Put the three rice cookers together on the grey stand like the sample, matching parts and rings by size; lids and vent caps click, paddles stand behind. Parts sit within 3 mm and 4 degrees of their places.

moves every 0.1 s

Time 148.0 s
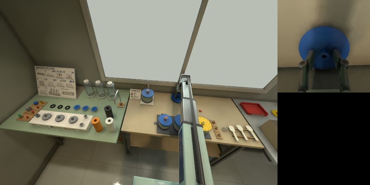C543 R600694445501600505401500513048e593636418

R500500500500500500464
hold
hold
hold
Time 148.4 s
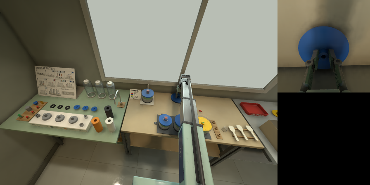C543 R600694445501600505401500513025e593636418

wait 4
R500489497
R500476493
R500461483
R501452472
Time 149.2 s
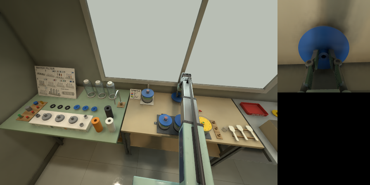C543 R600688443501600505401500513025e593631416

R504451460
R507455452
R510464445
R512473440
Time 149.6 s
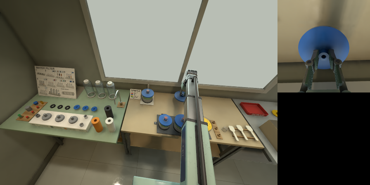C543 R602673428501600505401500512025e594618401

R514481436
R516486434
R516490434
R516491434
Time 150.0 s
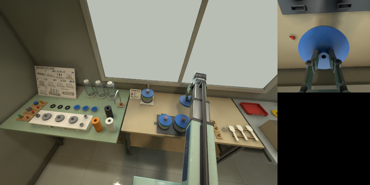C543 R607667407500600505401500512025e598613381

R516491434
R516491434
R517491434
R517492434
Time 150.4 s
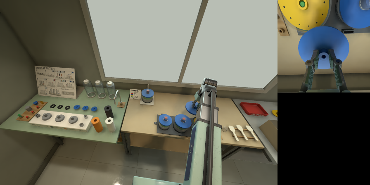C543 R612665385500600506401500512025e601611360

R516493435
R515496437
R513501448
R510506461
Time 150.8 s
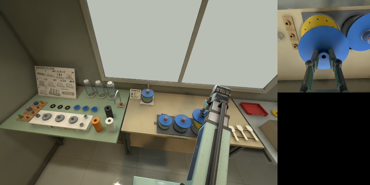C543 R617663364500600506401500512025e604610340

R505506478
hold
hold
hold
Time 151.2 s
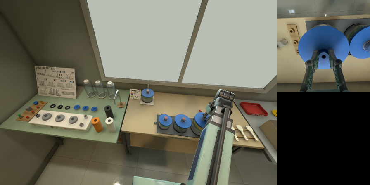C543 R619664359501600505401500512025e605611335

hold
R500507500
R500513500
R500517500
R501515500
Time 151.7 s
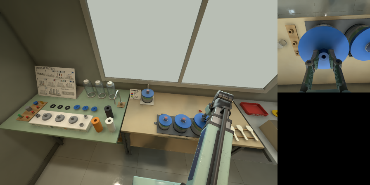C543 R619668359501600505401500512025e605614335

R500510500
hold
R500501500
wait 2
R500503500
R500506500
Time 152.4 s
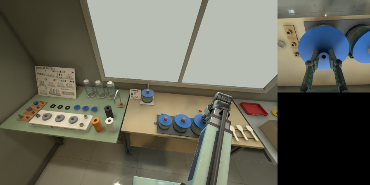C543 R619670359501600505401500512025e605616335

R500510500
R500512500
R500512501
R500509501
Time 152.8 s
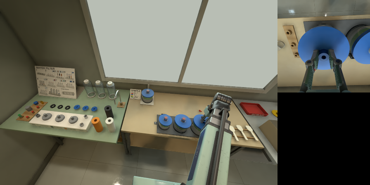C543 R619671359501600505401500512025e605617336

R500506500
R500502500
R500501500
hold
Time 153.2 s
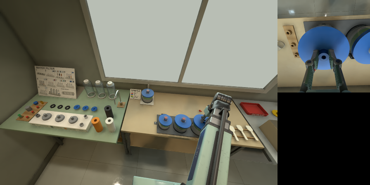C543 R619671359501600505401500512025e605617335

hold
R500501500501500500515
hold
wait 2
R500501500
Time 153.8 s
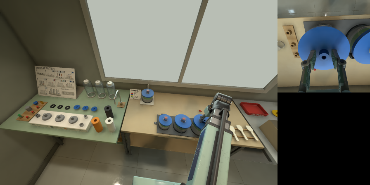C543 R619671359501600505401500512040e605617335

hold
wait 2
R500490500
R500479501500499500500
R502473504500496500500
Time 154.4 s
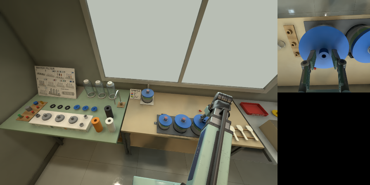C543 R619669359501600505401500512041e605615335

R504476509499491500486
R507484516499482499500
R509492523499475499500
R513499531499469499500
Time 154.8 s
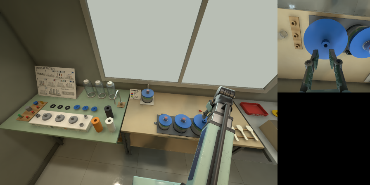C543 R621662363500600505400501496027e607609340

R516505538499468499500
R518509544499468499500
R518512546499469499500
R518513546499469499500
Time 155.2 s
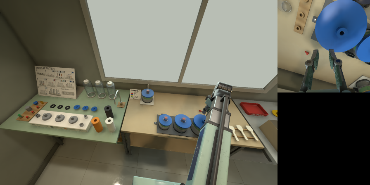C543 R626664376500600503408501460027e613611353

R518514545499469499500
R518515544499468499500
R518517543499467499500
R517519540499467499500
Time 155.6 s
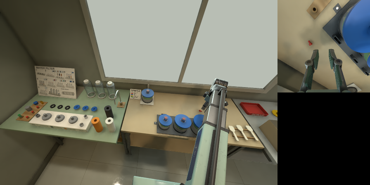C543 R632669391500600502428501430027e619615369

R515521536499468499500
R512523530499471499500
R510524524499475500500
R507526517499483500500
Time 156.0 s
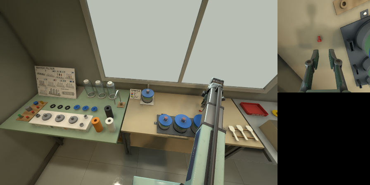C543 R637677402500600500456500410027e624621380

R505526511500491500500
R502519506
hold
hold
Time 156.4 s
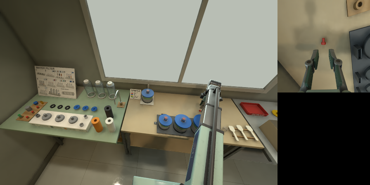C543 R638684405500600500464500407027e625627383

hold
R500509500
R500517501500501500500
R499524501500502500500
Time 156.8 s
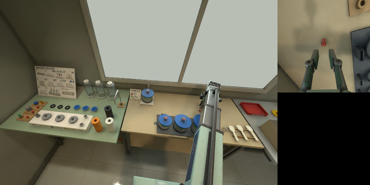C543 R638687405500600500463500407027e625629383

R499525501
R499522501
R500519500
R500517500
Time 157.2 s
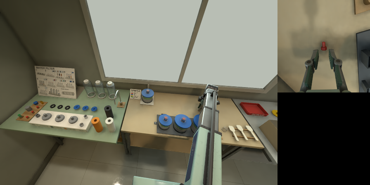C543 R637694405500600500462500407027e625635383

R500515500
R500510500
hold
hold
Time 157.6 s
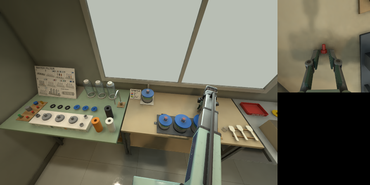C543 R637697405500600500462500408027e625639383

R500500500500500500483
hold
hold
hold
hold
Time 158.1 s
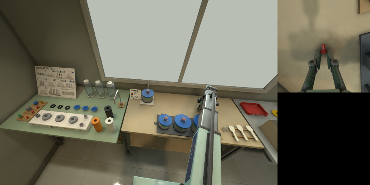C543 R637697405500600500462500408015e625639383

hold
R500500500500500500494
hold
hold
R500489500
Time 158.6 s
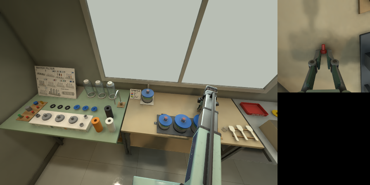C543 R637697405500600500462500408015e625639383

R500476499
R498459495
R497449490
R494449484502501504500
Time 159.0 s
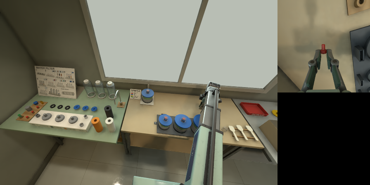C543 R637684404500600500462500408015e624629382

R493455480505503509500
R491465477510505516500
R490471474514506522500
R488475471517507526500
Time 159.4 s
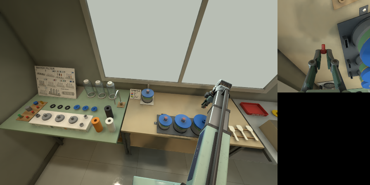C543 R634672396483598512457503410015e628619371

R487478468518507527500
R486480465518507528500
R485482462518507528500
R485483459517507527500
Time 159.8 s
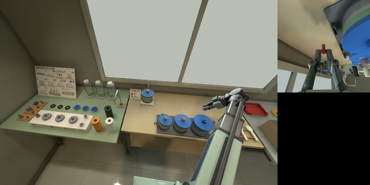C543 R629666384456583534448506415015e637619349

R484484456517507526500
R483484453517507526500
R482483450517507527500
R484486454517507527500
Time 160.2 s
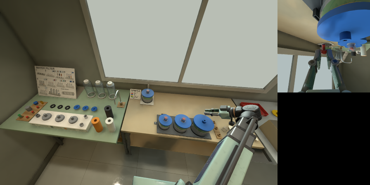C543 R624660369438558552439506421015e639626326

R486489460517507527500
R490495471516506524500
R493500480514505521500
R497502489509503514500
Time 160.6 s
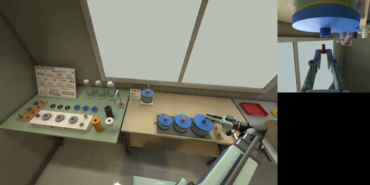C543 R620659359430530565432502426015e639638309

R499502495
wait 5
R499501500
hold
hold
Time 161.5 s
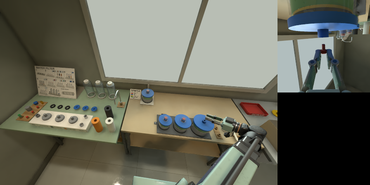C543 R620659358429526566432501427015e639641307

R500507500
R500513499
R500517499
R500516500
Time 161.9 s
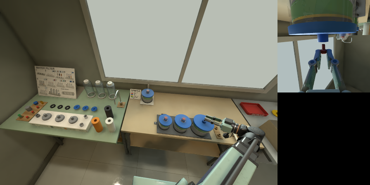C543 R620662358429525566432501427015e639644307

R500514500
R500512500
R500509500
hold
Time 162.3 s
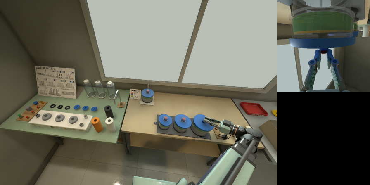C543 R620667358429526566432501427015e639648307

hold
hold
R500501500500500500515
R500501500500500500513
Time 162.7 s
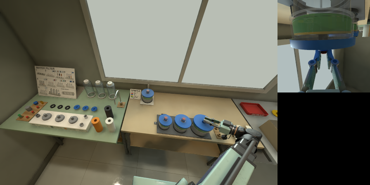C543 R620667358429525566432501427019e639648307

hold
hold
hold
hold
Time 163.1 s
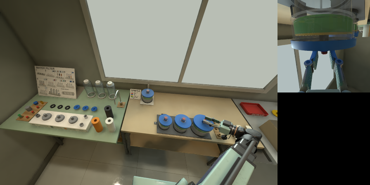C543 R620667358429525566432501427029e639648307

hold
hold
hold
R504490497
R508482494499500499500
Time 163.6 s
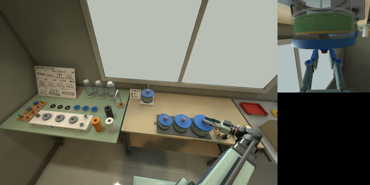C543 R620666357429525566432501427028e639648307

R511478494497499495500
R514483497494498491526
R518492500490496485500
R524501501485495479500
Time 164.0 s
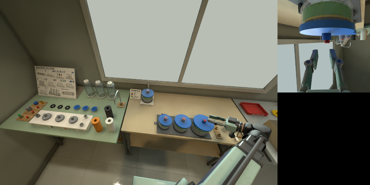C543 R625661356431538562434503425037e643638307

R532509501483495476500
R539515502482495474500
R544520502482495474500
R546523502482495474500
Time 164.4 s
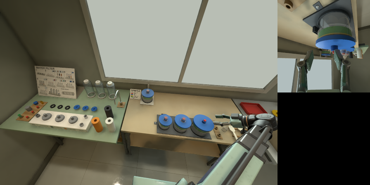C543 R638665357444568547440505420054e648628315

R544524502482494474500
R543523501482494474500
R542522501481494474500
R541521501481495473500
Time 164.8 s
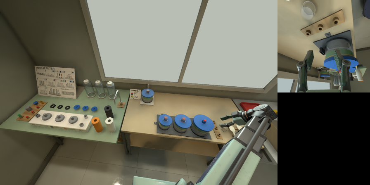C543 R652673357464589527447504415054e652623325

R541521501481495473500
R539520501482495473500
R536519501483495476500
R530516501486496479500
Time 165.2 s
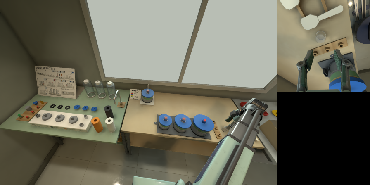C543 R665680358491599506453501412054e651623336

R520510501491497486500
hold
R503501500
hold
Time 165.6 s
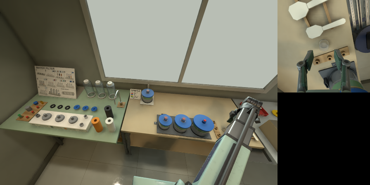C543 R669681358500600501455501411054e650625340

hold
R499509500
R499518500
R499527500499500500500
R500529500
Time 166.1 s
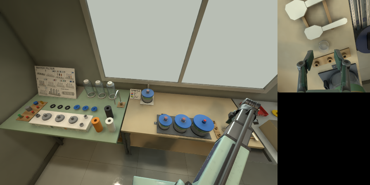C543 R669686358500600500455500411054e650629340

R500527500
R500522500
R500515500
hold
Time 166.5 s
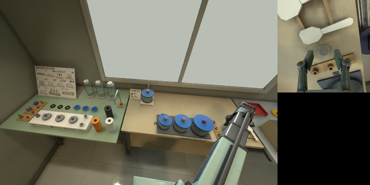C543 R669694358500600500455500411054e650636341

hold
R500500500500500500468
hold
hold
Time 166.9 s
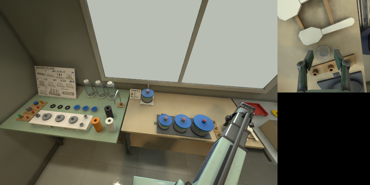C543 R669695358500600500455500411052e650636341

hold
hold
hold
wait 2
R499488500
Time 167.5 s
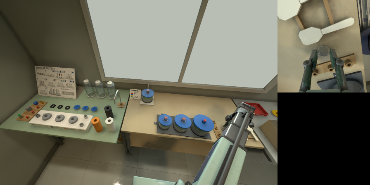C543 R669694358500600500455500411033e650636341

R497474500
R492460500
R486455500500502500500
R482459501500508500500
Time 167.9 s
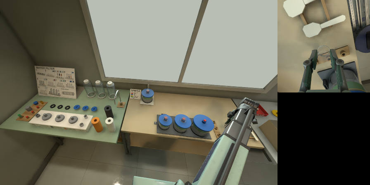C543 R666682358500600500454500411033e648627341

R480466501500515500500
R478473501500521500500
R475476501500524501500
R471478500500525501500
